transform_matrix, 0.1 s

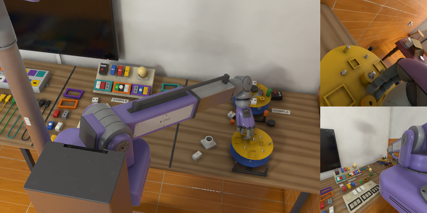R 433 -484 100, 0 1 -100, -94 -35 -1, 32, tips 14 24 122, 23 71 122, 6 70 123, -8 29 72, -18 31 65. Base. Camera -623 -305 1312, 68 13 -72, 19 -98 0
matrix: 0.347 -0.938 0.003 0.433 -0.938 -0.347 0.010 -0.484 -0.008 -0.006 -1.000 0.100; gripper: 0.032; thumb: 0.014 0.024 0.122; index: 0.023 0.071 0.122; middle: 0.006 0.070 0.123; ring: -0.008 0.029 0.072; little: -0.018 0.031 0.065
base: 0.000 0.000 0.000

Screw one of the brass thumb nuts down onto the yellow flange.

matrix: 0.546 -0.838 0.003 0.433 -0.838 -0.546 0.001 -0.484 0.001 -0.003 -1.000 0.100; gripper: 0.031; thumb: 0.015 0.024 0.122; index: 0.023 0.070 0.123; middle: 0.006 0.071 0.123; ring: -0.009 0.031 0.076; little: -0.018 0.032 0.070
